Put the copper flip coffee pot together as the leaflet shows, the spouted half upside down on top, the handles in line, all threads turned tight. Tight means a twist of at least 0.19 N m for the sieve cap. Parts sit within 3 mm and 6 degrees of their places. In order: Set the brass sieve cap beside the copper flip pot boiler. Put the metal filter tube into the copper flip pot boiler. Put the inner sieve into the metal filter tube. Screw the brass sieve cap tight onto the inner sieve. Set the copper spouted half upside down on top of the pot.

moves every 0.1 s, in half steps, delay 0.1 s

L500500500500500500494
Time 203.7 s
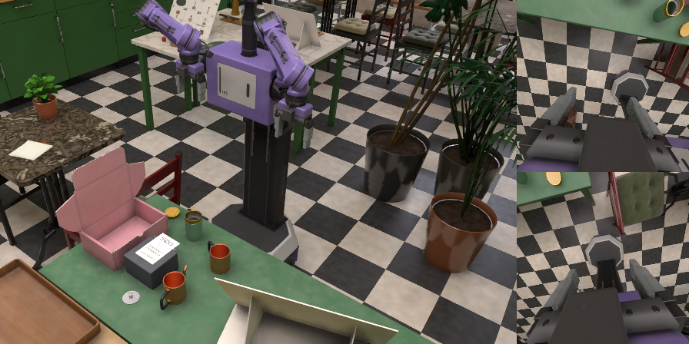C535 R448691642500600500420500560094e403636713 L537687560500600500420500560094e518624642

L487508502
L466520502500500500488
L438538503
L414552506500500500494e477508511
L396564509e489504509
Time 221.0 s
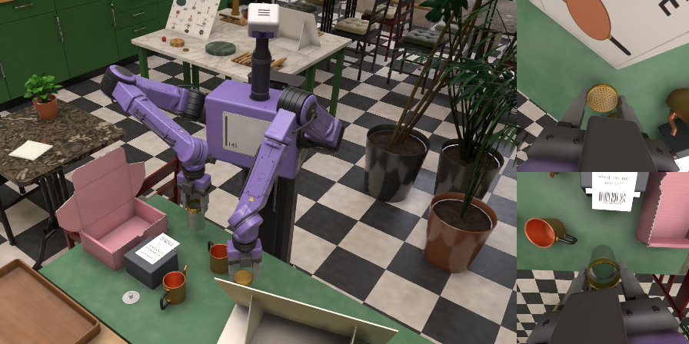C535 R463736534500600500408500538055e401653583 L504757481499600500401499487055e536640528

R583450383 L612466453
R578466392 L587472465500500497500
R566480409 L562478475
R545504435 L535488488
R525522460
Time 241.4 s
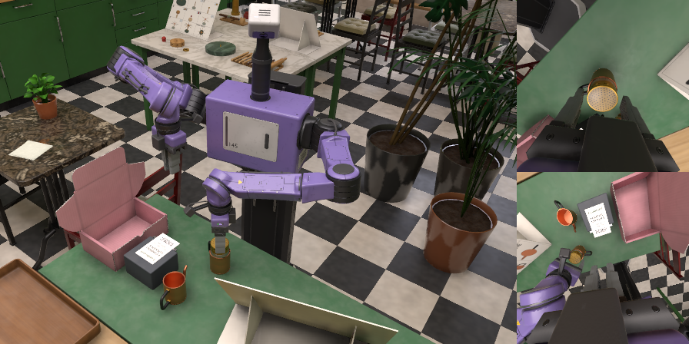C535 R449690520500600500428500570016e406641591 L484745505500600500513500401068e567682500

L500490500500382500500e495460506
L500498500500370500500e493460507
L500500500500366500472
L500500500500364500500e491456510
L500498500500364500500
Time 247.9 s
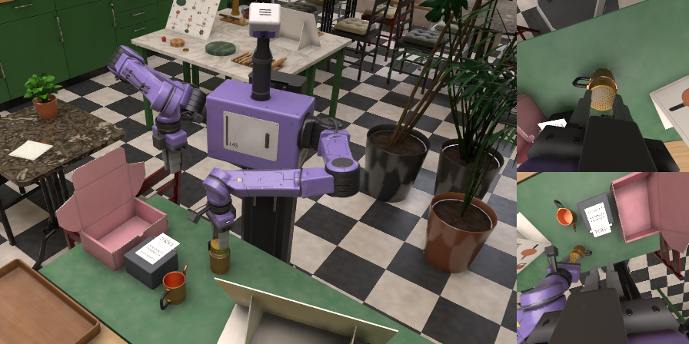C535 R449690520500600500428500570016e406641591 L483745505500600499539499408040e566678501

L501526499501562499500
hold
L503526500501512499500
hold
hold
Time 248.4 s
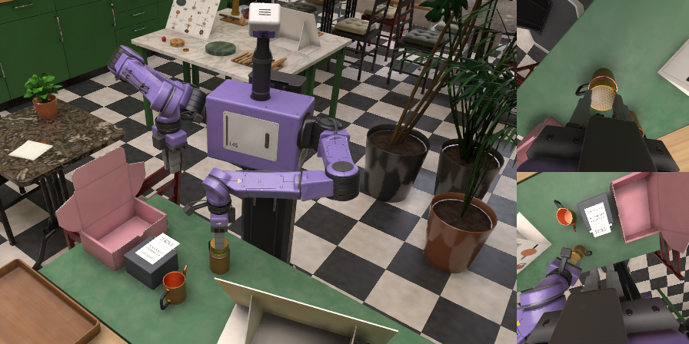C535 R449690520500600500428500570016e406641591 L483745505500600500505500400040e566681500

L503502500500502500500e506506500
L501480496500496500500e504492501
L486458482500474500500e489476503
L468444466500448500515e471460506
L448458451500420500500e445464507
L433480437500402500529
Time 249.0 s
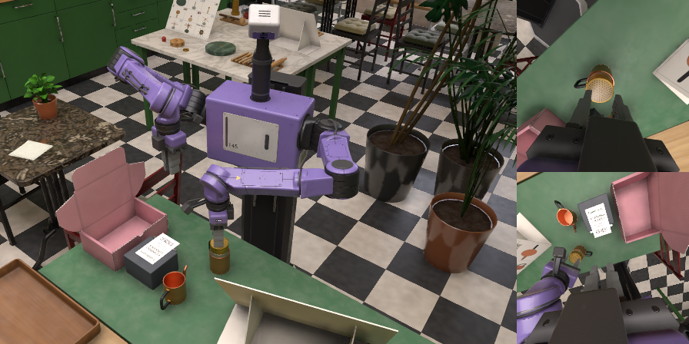C535 R449690520500600500428500570016e406641592 L480739502500600500525500403055e562676501

L427498429500390500500
L425504425500384500516
L425506425499382501500e409494523
L425504428497384500500e404506529
L428512430497394500500
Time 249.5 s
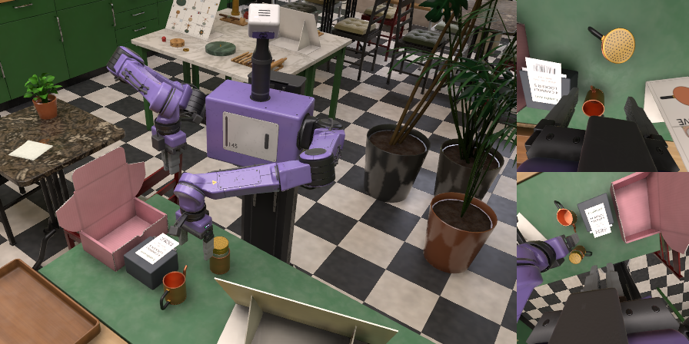C535 R449690519500600500428500570016e406641591 L466738488501600501585500448086e547673504

L433520437497408500500
L452532455497432503500
L473538473497456503500
L491528489499478501500
L498516496
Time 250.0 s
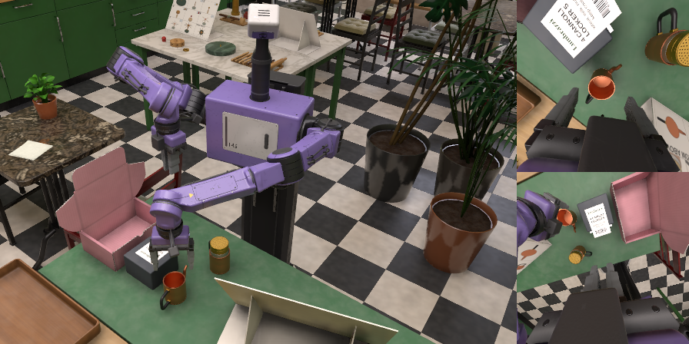C535 R449690520500600500428500570016e406641592 L453742476500600501600500509086e529678511

hold
hold
hold
hold
hold
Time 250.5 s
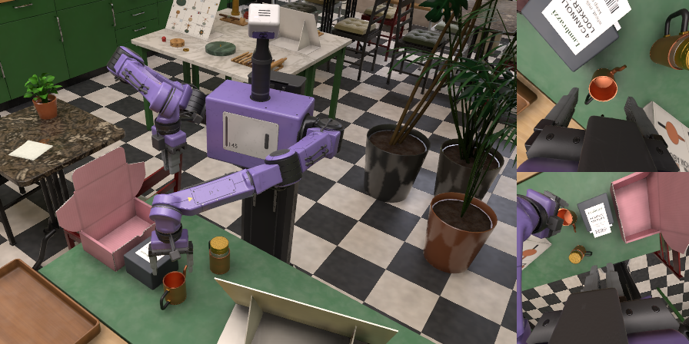C535 R449690520500600500428500570016e406641591 L453744475500600500599500513086e527679512

L500520500
L500542500
L500560500
L501562499
L501556499
L501550501
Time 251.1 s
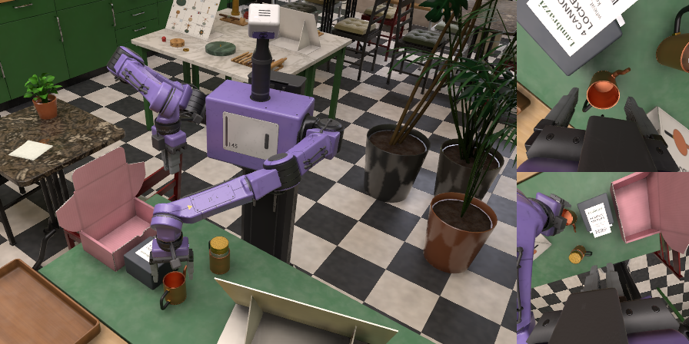C535 R449690520500600500428500570016e406641592 L453754475500600501599500513086e526685512

L501532501
hold
hold
L500500500
hold
L500500500499500501466
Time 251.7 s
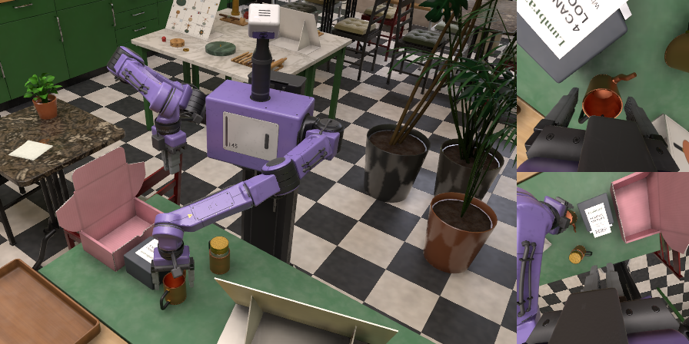C535 R449690520500600500428500570016e406641591 L453760475500600500599500513086e526687512

hold
hold
hold
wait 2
L499474501500494503500e512494492
L499444501503484508500e523474486
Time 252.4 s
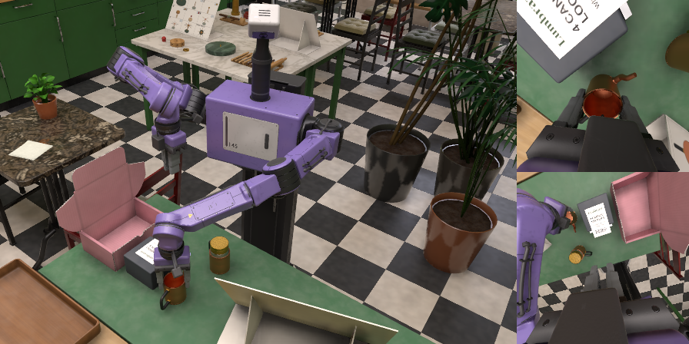C535 R449690520500600500428500570016e406641592 L453760475500600500599500513063e526686512

L502402504511460521500
R503498500499500499524 L507376507523438531500
R514490494494496489500 L515356513536416540500
R526482486489494477540 L522352517546406544500e629432470
R538472478481488459500 L532356521558400544500e639446477
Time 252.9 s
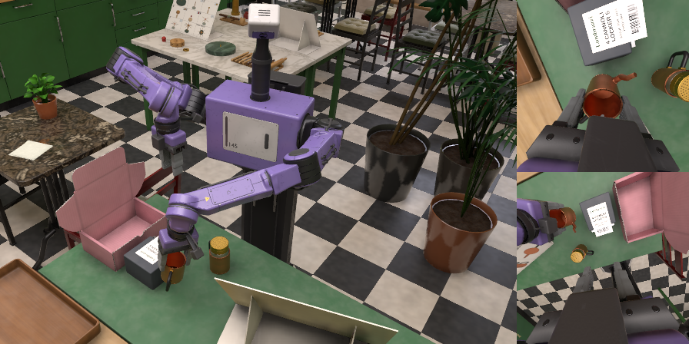C535 R450689519504600498427504569053e405641592 L454737477477597510584514553063e540675506

R547466472474486445523 L538362523567402542500e641462486
R549462469469484435500 L545368524579406538500e640476496
R549460469465484431500 L550372526587412535500e633488504
R548458470462484431500 L555378525595420532500
R547456472459486431500 L561380525601428528500
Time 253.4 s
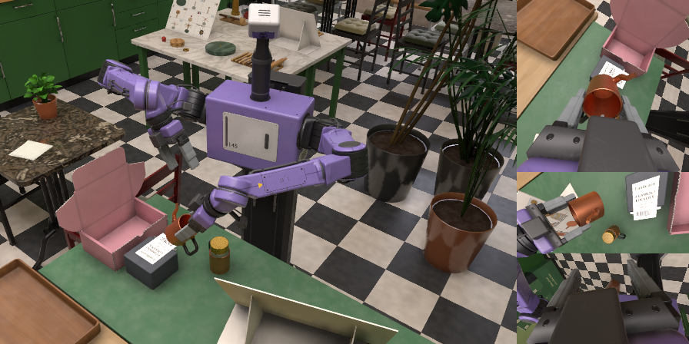C535 R460682512546587481432548555086e396652594 L463707482437574526524487596063e570666504

R545454473458486430500 L570380527608436527500
R545452473457488432500 L577380528612446525500
R544450472454490432500 L587380529616456523500
R542450474455492433500 L594380530617466522500
R540450474457494437500e486594485 L595386529610476518500
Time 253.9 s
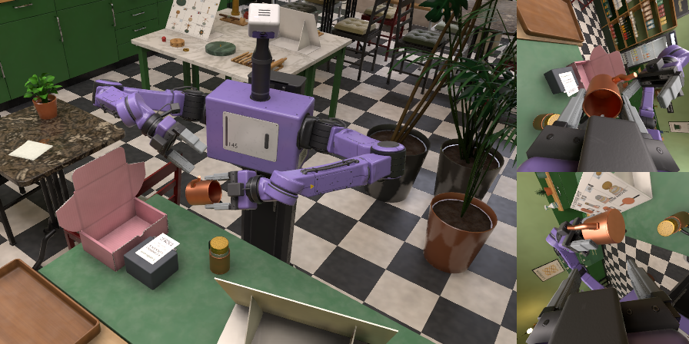C535 R470671506583544465464590526086e387669596 L479681488413532536494419558063e597669510

R535452475461496444500e496598475 L591398528594486515500
R530460478468498455500e504594469 L574420523570494512500e546522530
R522470485477500466500e510578471 L555444517549498509500e541524529
R512480489486500480500e509550481 L532468510e522510517
L514486505511500502500e512510508
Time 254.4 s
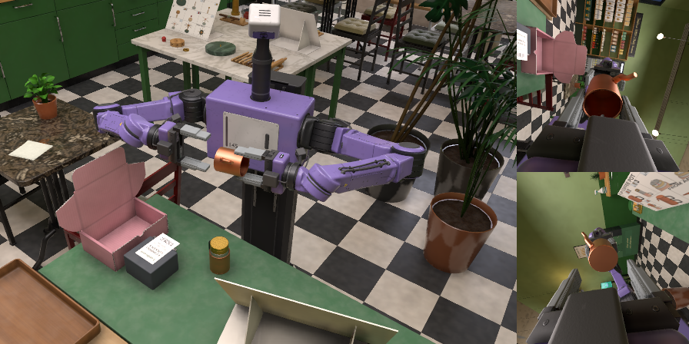C535 R477662501592502462498600501086e386690590 L497662493407501538499400502063e615675520

Le501502501
hold
hold
hold
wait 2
R500500503
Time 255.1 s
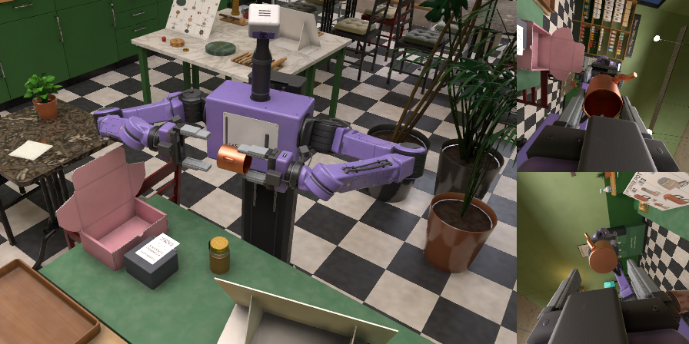C535 R478662501592500462500600500086e387691590 L497662493408501538500400500063e615676520

hold
R501500501
R501500501
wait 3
R519500493
R537500485e518508465
R553500480
R555500477
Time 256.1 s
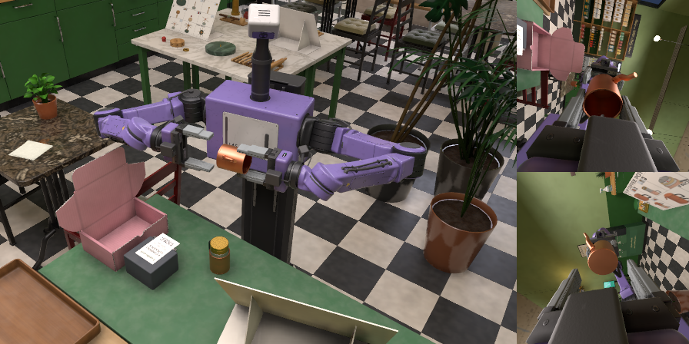C535 R482662500592500462500600500086e389692585 L497662493408501538499400500063e615676520

R553498480500500497500
R547500483
R531498490
hold
hold
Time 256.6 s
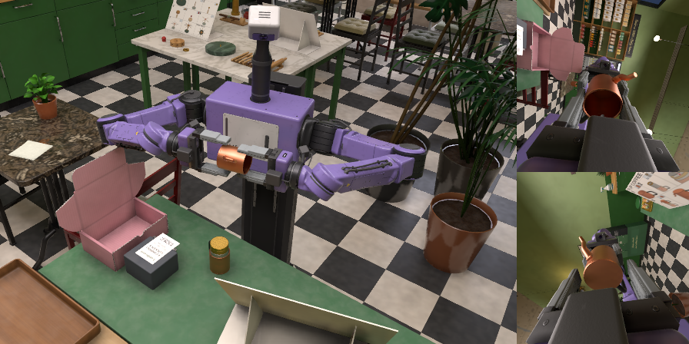C535 R491662496593499462501600500086e392692579 L497662493408501538499400500063e615676520

hold
R499500501500500500466
hold
hold
hold
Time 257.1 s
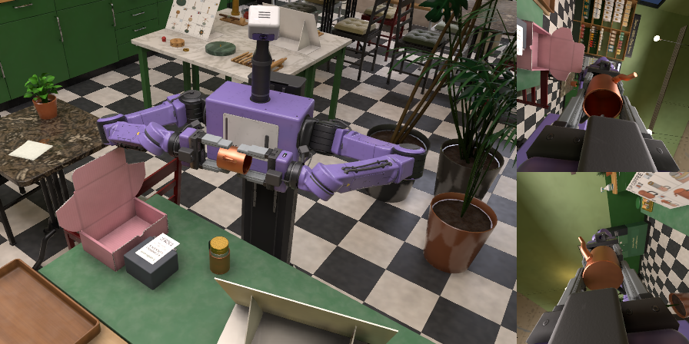C535 R492662495592499462501600500063e393692579 L497662493408500538500400500063e615676520

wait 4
R497498500
hold
hold
hold
L501500501500500500523
hold
hold
hold
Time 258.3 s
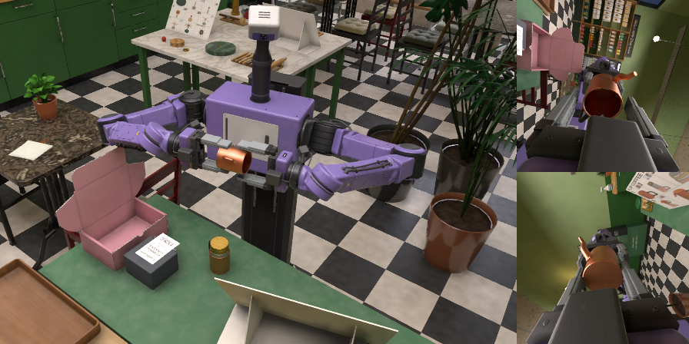C535 R491662495592499462501600500063e393692579 L497662493407500538500400500086e615677520

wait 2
R490506505500500506500 L508500497
R471516514502500515500 L525500490
R464542522505500534500 L546500482
R472572523508498551500 L561498477
R488598519511496566500 L561498477
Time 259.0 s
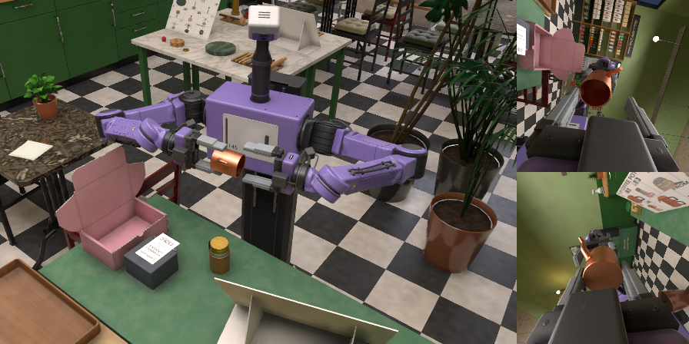C535 R487666498592512462488599502063e390689582 L502662491407500538500400500086e617677522

R496612513513494576500 L553500480
R501612511514492580500 L536502484
R498608511514490580500
R496604513516488578500e550416465
R494602513517486580500
